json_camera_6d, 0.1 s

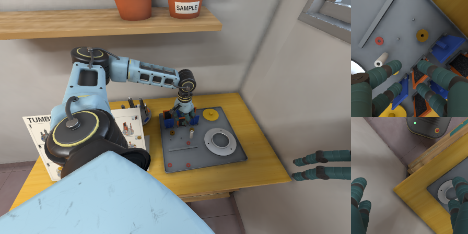R 330 141 283, 0 64 76, -85 -41 35, 112, tips 19 -66 131, 19 66 131, -19 66 131, -19 -66 131. L 37 8 687, -1 64 77, -75 -51 42, 20, tips 19 18 131, 19 -18 131, -19 -18 131, -19 18 131. Base. Head 49 50. Camera 1469, 0 -64 -77
{"right": {"position": [0.330, 0.141, 0.283], "rotation": [-0.535, 0.647, -0.544, -0.845, -0.407, 0.346], "gripper": 0.112, "thumb": [0.019, -0.066, 0.131], "index": [0.019, 0.066, 0.131], "middle": [-0.019, 0.066, 0.131], "ring": [-0.019, -0.066, 0.131]}, "left": {"position": [0.037, 0.008, 0.687], "rotation": [-0.665, 0.567, -0.485, -0.746, -0.515, 0.422], "gripper": 0.020, "thumb": [0.019, 0.018, 0.131], "index": [0.019, -0.018, 0.131], "middle": [-0.019, -0.018, 0.131], "ring": [-0.019, 0.018, 0.131]}, "base": [0.000, 0.000, 0.000], "head": [0.863, 0.871]}

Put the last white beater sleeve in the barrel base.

{"right": {"position": [0.330, 0.141, 0.283], "rotation": [-0.535, 0.647, -0.543, -0.845, -0.409, 0.345], "gripper": 0.112, "thumb": [0.019, -0.066, 0.131], "index": [0.019, 0.066, 0.131], "middle": [-0.019, 0.066, 0.131], "ring": [-0.019, -0.066, 0.131]}, "left": {"position": [0.088, 0.032, 0.686], "rotation": [-0.488, 0.666, -0.563, -0.873, -0.375, 0.314], "gripper": 0.020, "thumb": [0.019, 0.018, 0.131], "index": [0.019, -0.019, 0.131], "middle": [-0.019, -0.018, 0.131], "ring": [-0.019, 0.018, 0.131]}, "base": [0.000, 0.000, 0.000], "head": [0.860, 0.870]}
